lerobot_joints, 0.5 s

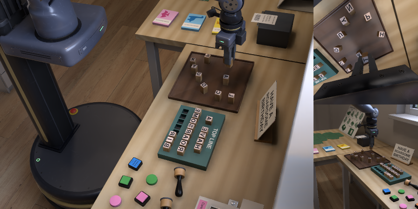R joints -8 66 56 1 57 21, 646 90 91, 1 1 -100, 23 97 1, 17. Torso joints 547. Base. Camera 850 -839 869, -33 62 -72, 92 37 -10
{"j1.pos": -8.5, "j2.pos": 65.9, "j3.pos": 56.1, "j4.pos": 0.5, "j5.pos": 57.3, "j6.pos": 21.3, "grip.pos": 15, "t1.pos": 547.4, "forward.pos": 0.0, "left.pos": 0.0, "turn_left.pos": 0.0}

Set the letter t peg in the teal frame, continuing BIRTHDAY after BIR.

{"j1.pos": 5.5, "j2.pos": 60.2, "j3.pos": 68.7, "j4.pos": 0.2, "j5.pos": 50.4, "j6.pos": -41.8, "grip.pos": 0, "t1.pos": 547.4, "forward.pos": -0.1, "left.pos": 0.0, "turn_left.pos": 0.0}
